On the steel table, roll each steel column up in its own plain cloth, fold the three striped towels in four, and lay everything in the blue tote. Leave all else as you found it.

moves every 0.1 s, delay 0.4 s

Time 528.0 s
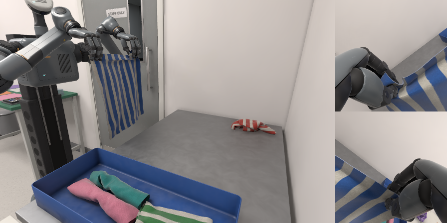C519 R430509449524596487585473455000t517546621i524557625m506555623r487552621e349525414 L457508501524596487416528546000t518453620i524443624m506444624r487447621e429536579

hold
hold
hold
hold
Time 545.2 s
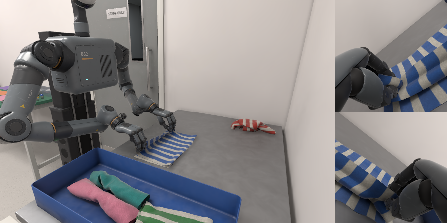C519 R472607434539590479579456457000t517546621i524557625m506555623r487552621e377561387 L504606484539590479421544543000t518453620i524443624m506444624r487448621e421561580

hold
hold
R499500499501500501500t502514494 L500500501500500501500
R498500500501500502500t502508497i499490496m500498499r500502500 L499500502500500502500t501493497i499509497m500503498r500498500
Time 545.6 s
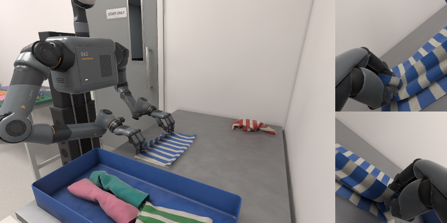C519 R472608435542588477577452458000t517546621i524557625m506555623r487552621e377561387 L504607484542588478423547542000t518453620i524443624m506444624r487448621e419562580

R498499500501500502500t500496501i500499499m500503501r499507500 L499500502501500502500t500506501i500501499m500497500r499493500
R498499500501500502500t500490503i500502500m500504501r499508500 L498500502t499512503i500498500m500496500r499492500
R498500500501500502500t500483503i501508500m500510501r499511500 L498499502501500502500t499518503i501492500m500491501r499489500
R498500501t500488502i500504500m500504500r500504500 L498499501501500502500t499513503i500495501m500496501r500496500
R498499501501500502500t500490500i501507500m500507500r499506500 L499499500501500502500t500511501i501492501m500493501r499493500
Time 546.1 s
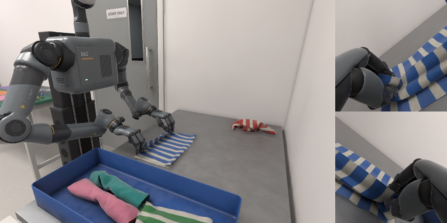C519 R472608435541589478578454458000t517545621i524557625m506555623r487552621e377561387 L504607484541589478422546542000t518454620i524442624m506444624r487448621e419561580

R498499501t500498500i500501500m500501500r500502500 L498500501501500502500t500503500i500498500m500498500r500498500
R498500501501500502500t500494500i501506500m500506500r499507500 L498500502501500502500t500505500i501494500m500493500r499493500
R498500501t500498500i500502500m500502500r500503500 L498500502501500502500t500500499i500499500m500499500r500499500
R498499501501500502500t500493500i501507500m500507500r499507500 L498499501501500501500t500506500i501494500m500494500r499494500
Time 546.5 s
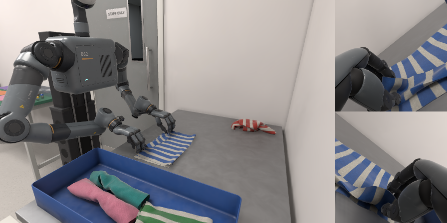C519 R470608435538590479579457457015t517531624i525563625m506563624r486562621e376561387 L503607485538590479421543543017t517470624i525436625m506437625r486437621e420560581

R498499501501500502500t500498500i500502500m500502500r500502500 L498499501501500501500t500502500i500499500m500499500r500498500
R498500500501500502500t500493500i501507500m500507500r499507500 L498500501501500502500t500507500i501493500m500493500r499493500
R497500501501500502500t500498500i500502500m500502500r500502500 L498500502501500502500t500502500i500499500m500498500r500498500
R494499502501500502500t500494500i501506500m500506500r499506500e500497498 L495499504502500503500t500506500i501494500m500494500r499494500
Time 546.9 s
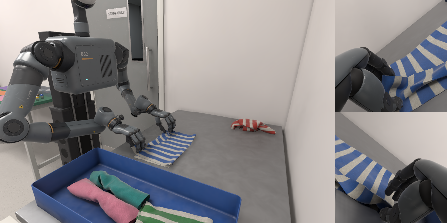C519 R470608435536591481580459457024t517526624i525567625m506567624r486567621e376561387 L502607486536591480420541543026t517474624i525432625m506432625r486432621e421560582

R491499503502500503500t500498500i500502500m500502500r500501500 L492499506503500504500t500502500i500499500m500499500r500499500
R490499504502500504500t500494500i500505500m500505500r500505500 L490499507502500504500t500505500i501495500m500495500r500495500
R489499504502500505500t500498500i500502500m500502500r500502500 L490499508502500504500t500502500i500499500m500499500r500499500e502492509
R489499504502500504500t500495500i500505500m500505500r500505500 L491499508502500504500t500505500i500495500m500495500r500495500e503492509
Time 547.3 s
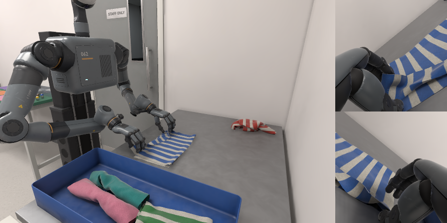C519 R468608436533593482582463456035t517521624i526573625m506573624r485573621e375560386 L501607487533593482418538544035t517479623i526427625m506427625r485427621e422558584

R491498503503499504500t500498500i500502500m500502500r500502500 L492498507503500504500t500502500i500498500m500498500r500498500
R495491501503497505500t500495500i500505500m500505500r500505500 L495490506503504505500t500505500i501494500m500494500r499494500
R498483499503495506500t500498500i500502500m500502500r500502500 L499483505504507505500t500502500i500498500m500499500r500498500
R501479498503493506500t500494500i501505500m500505500r499506500 L501479505504509505500t500506500i501494500m500494500r499494500
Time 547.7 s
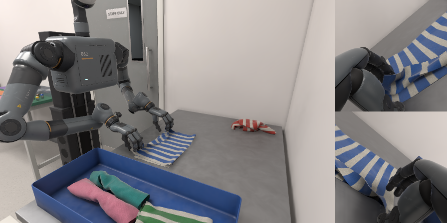C519 R463607437527595485584469455044t517517624i526577625m506577624r485577621e373560386 L496606490527595485416531545043t516483624i526424625m506423625r485423621e423555588

R502480497502493506500t500498500i500502500m500502500r500502500 L501480504504509506500t500502500i500499500m500499500r500499500
R504485496501492505500t500495500i500505500m500505500r500505500e505486487 L501485502503509504500t500505500i500495500m500495500r500495500
R505490496501492503500e505485487 L501490499502509502500e526478510
R506492495501492502500 L500492495500509501500e549461511
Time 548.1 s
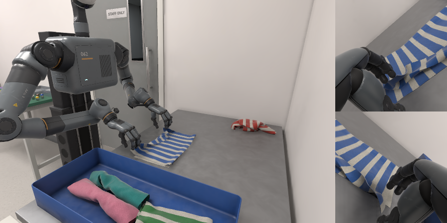C519 R461603438521597490587476457052t517513624i527581625m506581624r484581621e372558384 L495603492521597488417524551052t516487624i527419625m506419625r484419621e427551592

R507493495500492502500 L501493497501508502500i500499500r500499500e572437507
R507494495500493501500t500497500i500502500m500502500r500502500 L500496495501508502500t500503500i500498500m500497500r500498500e572434497
R506495496500494501500 L499497494500508502500e556444487
R504496497500495501500 L501497501501506501500e542448484
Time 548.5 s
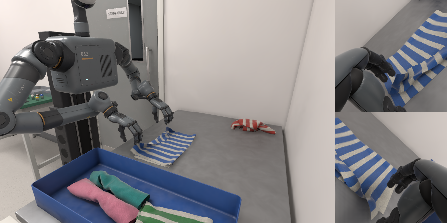C519 R463596436515599495594484469061t517508624i527586625m506586624r484586621e374550377 L494596493513599489425517564061t516492624i527414625m506414625r484414621e446536599

R503495497501495501500 L505496507e529451486
R503496497501495501500 L504496505501504501500e519463487
R504496497500496501500 L502496502501505501500e514472488
R505495497500495501500t500498500i500502500m500502500r500502500 L503495502501505501500t501502500i500498500m500499500r500498500e509475491
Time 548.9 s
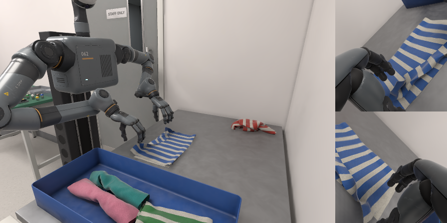C519 R466594434513599496597486478066t516505624i527588625m506588624r484588621e375546374 L494594491510599489433514573066t516494624i527412625m506412625r484412621e471511596

R508492495500490502500 L505491502502509502500e502476494
R511488492500486503500 L505488501503513503500e497478497
R508490494501490502500 L503492500502510502500
R503496498 L501497499
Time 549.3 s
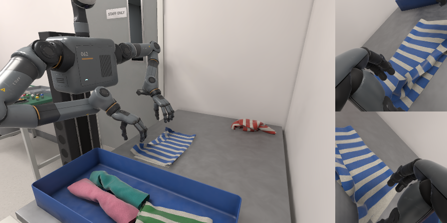C519 R467592433512599498598488484066t516505624i527588625m506588624r484588621e376543372 L496592493509599490436513576066t516495624i527412625m506411625r484412621e477500592

hold
hold
hold
hold
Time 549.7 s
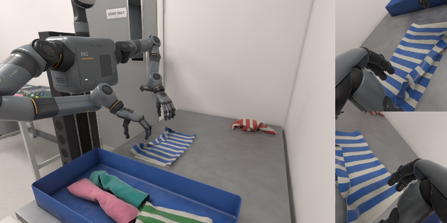C519 R471589431509600500600491500070t516503624i527590625m506590624r484590621e378534367 L497589494505600492448509585069t517496624i527410625m506411625r484410621e477491590

hold
R500500499
hold
hold
hold
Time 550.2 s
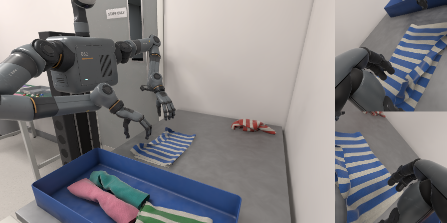C519 R471588431509600500600491499070t516503624i527590625m506590624r484590621e378534367 L497589493505600492448509585069t517496624i527410625m506411625r484410621e477491590

R503501497500497500500i500501500m500501500r500501500 L501500494500498502500t500503500i500497500m500497500r500497500e508499494
R505501495499494501500 L502500491501496503500e516495486
R507500493500493501500 L503499490502495503500e517494484
R507500493500493500500 L502500490503494503500e516497486
R508500492500492500500t500499500 L502501488503493504500t500503500i500498500m500497500r500497500e518499484
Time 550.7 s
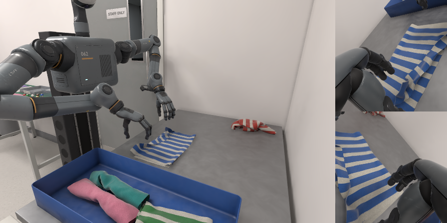C519 R471588431509600500600491499070t516503624i527590625m506590624r484590621e378534367 L497589494505600492448509585069t517496624i527410625m506411625r484410621e477491590

R511500491500489501500 L503501485503491506500e521500479
R515500489500486501500t500498500i500501500m500501500r500501500 L504502482504489507500t500504500i500496500m500495500r500496500e523502476
R517500487499484501500 L504503482505488508500t500503500e522502475
R517500488499484502500i500502500m500502500r500502500 L503504485505488508500t500504500i500495500m500496500r500496500
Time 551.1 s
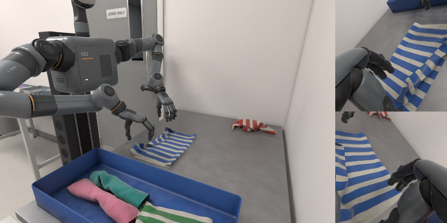C519 R474589428508600501599492511071t516503624i528590625m506591624r483591621e379529365 L498589489500600496440503580075t517499624i528408625m506408625r483407621e486489583

R516499490500484502500 L502504489505488507500t500503500m500497500
R516499491500485501500r500501500 L501505493504490506500
R516500492500486501500 L500507497502495503500
R517502494499486501500 L500509498
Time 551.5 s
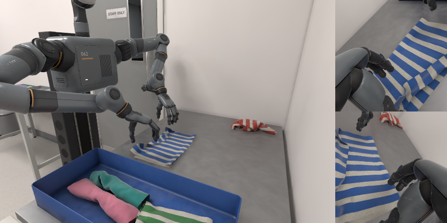C519 R479589423507600501596493528073t516502624i528591625m506591624r483591621e383523363 L499590483490600500430493571083t517503624i528404625m506403625r483403621e493490575

R517503495499485501500 L500513499
R517504496499485501500 L500516499
R518504497499486501500 L500519499
R518505498499486501500 L499521500
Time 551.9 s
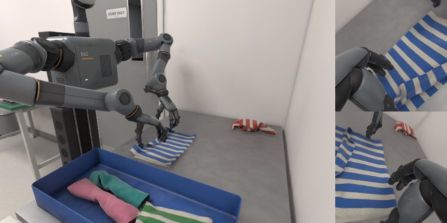C519 R487589419504600502587495549075t516501624i528592625m506593624r483593621e391515362 L499592479481598504422483560089t517506624i528400625m506400625r483401621e498490568

R518505499499485501500 L499523500e506514490
R515504501500487501500 L500520500
R509502501 L500511500
hold
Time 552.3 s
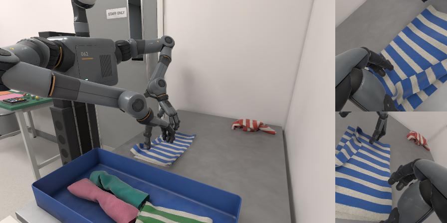C519 R496591417503600501572497569075t516501624i528592625m506593624r483593621e405510364 L500600479481598504422483560089t517506624i528400625m506400625r483401621e501497564

hold
hold
hold
hold
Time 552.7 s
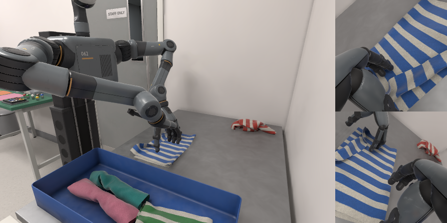C519 R501592417501600502562498578075t516501624i528592625m506593624r483593621e411512366 L500607479481598504422483560089t517506624i528400625m506400625r483401621e503500562

L500499500
hold
hold
hold
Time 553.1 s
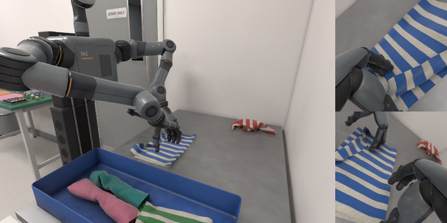C519 R501592417501600502562498578075t516501624i528592625m506593624r483593621e411512366 L499607479482598503422483560089t517506624i528400625m506400625r483401621e503500562

hold
L498501501
L496502502
L496502502
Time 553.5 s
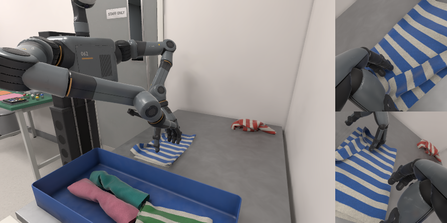C519 R501592417501600502562498578075t516501624i528592625m506593624r483593621e410512366 L499607479481598503422483560089t517506624i528400625m506400625r483401621e503500562

L496502502
L494501503
L492500505
L491500506
L491500506
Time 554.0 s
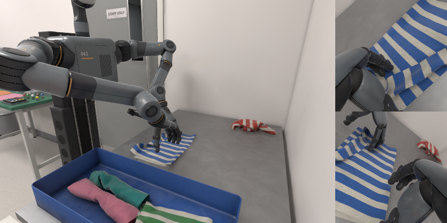C519 R501592417501600502562498578075t516501624i528592625m506593624r483593621e410512366 L498607479482598503422483560089t517506624i528400625m506400625r483401621e503500562

L491500505
L491501505
L491501505
L492500506
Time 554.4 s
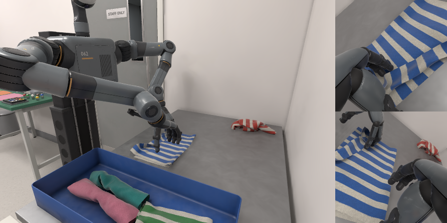C519 R501592417501600502562498578075t516501624i528592625m506593624r483593621e410512366 L495608481482598503422483560089t517506624i528400625m506400625r483401621e501501565

L492500506
L491500506
L491500507500501500500e498498504
L492500508500503500500
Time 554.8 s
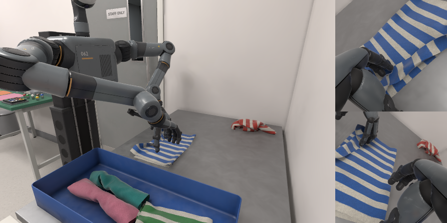C519 R501592417501600502562498578075t516501624i528592625m506593624r483593621e410512366 L491608483482598503422483560089t517506624i528400625m506400625r483401621e501502566

L493500509500504500500
L493500510500504501500e492500511
L492500510500503501500e491502513
L493500510500503500500e491502513
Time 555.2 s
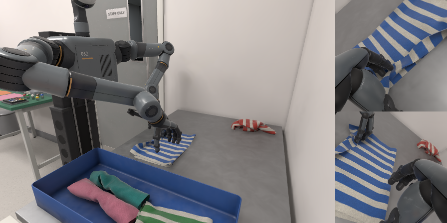C519 R501592417501600502562498578075t516501624i528592625m506593624r483593621e410512366 L487608486482598503422483560089t517506624i528400625m506400625r483401621e499502568

L493500509500504500500
L492500510500504500500
L493500510500504500500
L494500509500504500500t500499500m500499500r500501500
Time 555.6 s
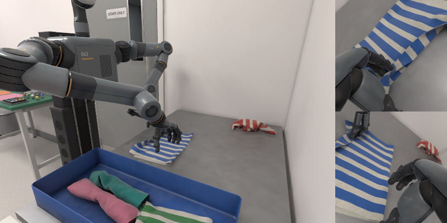C519 R501592417501600502562498578075t516501624i528592625m506593624r483593621e410512366 L484608490481598504425483564089t517506624i528400625m506400625r483401621e496502573

L497496507500508498500m500500499r500500499
L501491505499513496500i500501500m500501500e487493514
L504488504499515496500t500496501i500502500m500501500r500504500
L504488504499515496500t500499500m500502500r500501500
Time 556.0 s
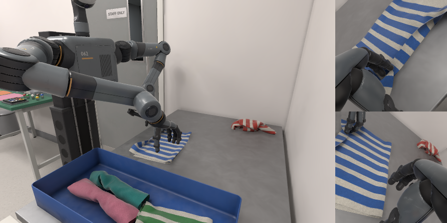C519 R501592417501600502562498578075t516501624i528592625m506593624r483593621e410512366 L481608494482598505429483569089t517506624i528400625m506400625r483401621e493501577

L504489504499514496500t500497500m500501500r500504500
L504489504498514496500t500494501i500502501m500502500r500503500e490485506
L504488504498515496500t500499500i500501500m500501500r500502500e491482504
L504489504499514496500t500502500r500498500e491484505
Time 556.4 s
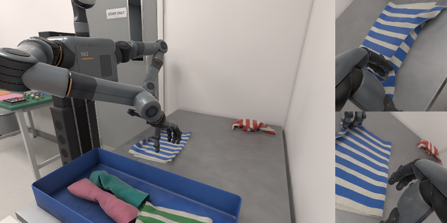C519 R501592417501600502562498578075t516501624i528592625m506593624r483593621e410512366 L481604497487599507441487580087t517505624i528402625m506401625r483402621e488498582

L502494503499508498500t500504499r500497500
L501498501
Li500499500
hold
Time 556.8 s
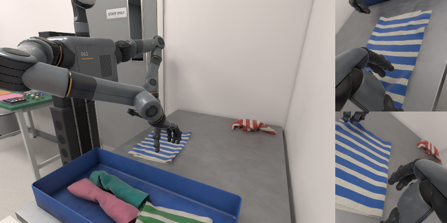C519 R501592417501600502562498578075t516501624i528592625m506593624r483593621e410512366 L483599499496600507460492591080t517500624i528403626m506402625r483406621e483492585

R499500501499499500500r500499500 L502500499501501500500t500498500i500501500m500502500r500501500
R494502505498497501500i500499500m500499500 L511498496501506500500t500495501i500502500
R489505509496494503500i500500499 L521496493501511500500t500498500i500501500r500502500e505496495
R488507510495493503500t501505500i500498500m500498500e506495502 L526496491501513500500t500497500r500503500e508496492
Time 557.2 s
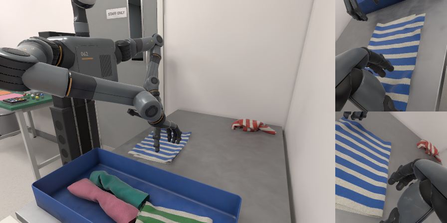C519 R501592417501600502562498578075t516501624i528592625m506593624r483593621e410512366 L484598499498600506466494594084t517504624i528403625m506403625r483403621e482490586

R489506510495493503500t501502500r500499500 L525496491501513500500t500491501i500504501m500503500r500504500e513491485
R490506509495493503500t501504500i500496500m500498500 L524497491502513500500t500498500i500504500m500504500e516488481
R490507508495493503500t500501500i500499500m500499500r500498500 L522498491502513500500t500498500m500505500r500504500e517486477
R492508507495493503500t500499500r500499500 L520499492501513500500t500501499i500501499e516485476
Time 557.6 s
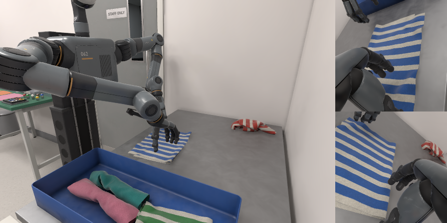C519 R497594420499600497557503582074t516501624i528592624m506592624r483592621e412511366 L490597497498600507477492597080t517501624i528404625m506404625r483404621e484488584

R494508506495494503500 L519499493501513499500t500502500i500499500m500501500e515485474
R496508505t500499500 L517501494502511499500t500495500i500502500m500502500e514486473
R497509505499499501500 L515503494502509500500t500500499i500502500m500501500e514487471
R497509504 L514507494502508500500t500495500m500502500e514490468
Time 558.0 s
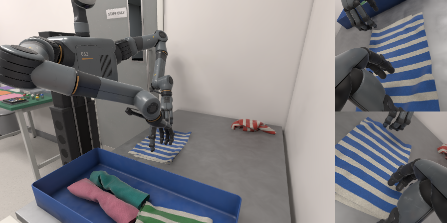C519 R493596423496599491549510586068t517505624i527589624m506590624r483591621e414511367 L499596494499600509494491599072t517497624i528408625m506408625r483408621e490484577

R497510503 L515509493502509499500t500502500m500499500
R498511503 L513512494502509499500m500499500
R499510503 L511514495502508500500m500499500
R500511504 L511517496502508500500
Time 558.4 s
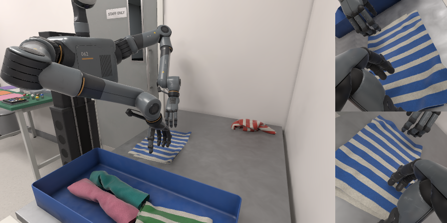C519 R491600425493599486544516588070t517504624i527590625m506590624r484590621e417512369 L507597491501599511511489599068t517494624i528409625m506410625r484410621e496478565

R500511503 L509516496502508500500
L505510497501505499500
R500502500
hold
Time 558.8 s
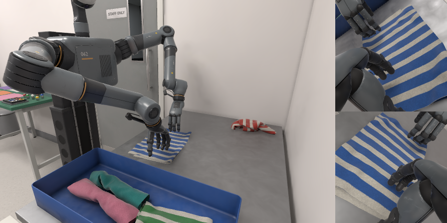C519 R490605427493599486544516588070t517504624i527590625m506590624r484590621e418515370 L513603488504599514525486596069t517496624i527410625m506410625r484410621e502484557

L499499501500500500500
L500500501
hold
hold
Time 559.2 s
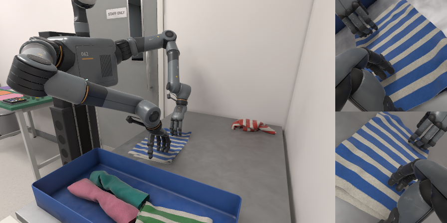C519 R491608427493599486544516588070t517504624i527590625m506590624r484590621e418516370 L516606487505599515531484594070t517496624i527410625m506410625r484410621e504487556

R499501499 L500502500
R499503500 L500504500
R500505500 L500505500
R501505500 L500505500
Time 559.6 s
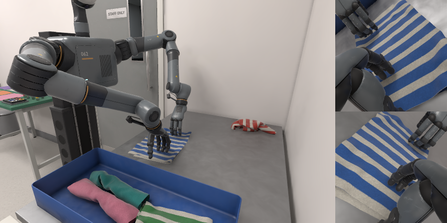C519 R491608427493599486544516588070t517504624i527590625m506590624r484590621e418516370 L515606488505599515531484594070t517496624i527410625m506410625r484410621e504487556

hold
hold
hold
R502501498 L503500498
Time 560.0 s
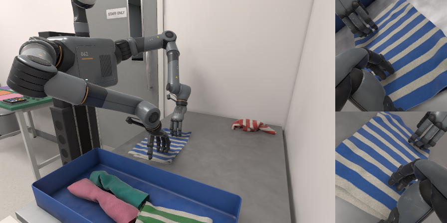C519 R490609427493599486544516588070t517504624i527590625m506590624r484590621e418517370 L515608488505599515531484594070t517496624i527410625m506410625r484410621e504488555

R505501497 L506500497
R507500497m500500501 L506500496
R508500496500500500500 L507500497
R508501496 L507500497
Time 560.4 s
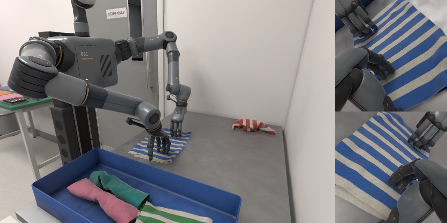C519 R491609427493599486544516588070t517504624i527590625m506590624r484590621e419517370 L516609487505599515531484594070t517496624i527410625m506410625r484410621e504488555

R507501496 L507500496
R506501496 L507500496
R506501496m500501500 L507500497
R507501496 L507500496
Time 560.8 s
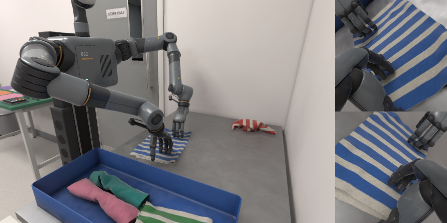C519 R494609426493599486544515589070t517504624i527590625m506590625r484590621e420517371 L519609486505599515531484594070t517496624i527410625m506410625r484410621e505490555

R507501496 L507500496
R507501496 L506500496
R507501496 L506500496
L504500498
